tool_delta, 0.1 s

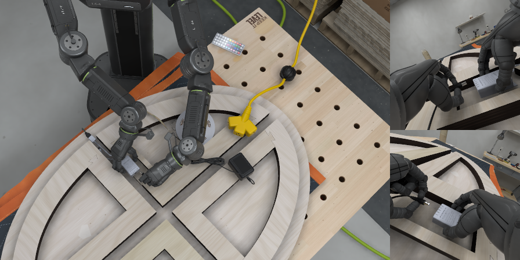R -127 1590 529, 24 93 -27, -73 -1 -68, 44, tips 13 11 105, 20 68 105, 6 67 105, -8 34 56, -18 32 50. L -74 1577 478, -54 84 -7, 56 42 71, 2, tips 15 -26 91, 17 -44 91, 5 -38 54, -9 -35 48, -18 -35 44. Camera 1643, 6 92 38, 100 -6 0

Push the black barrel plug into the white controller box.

R503501493501500500501t500499500i500500500m500500500r500500500l501500499 L500500500500500500498t500496498i500504497m500500500r500499500l500500500
